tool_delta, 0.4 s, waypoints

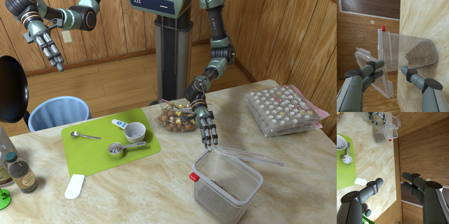R -342 521 735, 54 53 -66, 17 -83 -53, 40, tips 0 -30 145, 12 28 146, -12 28 146. L 147 796 634, 18 24 -95, -5 97 23, 37, tips 0 27 145, 12 -26 147, -12 -28 147. Camera 974, 0 71 71, 100 0 0

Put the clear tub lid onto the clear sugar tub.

R500500500t500500500i500500500m500500500 L505480475498499503489t500492500i500508500m500500499
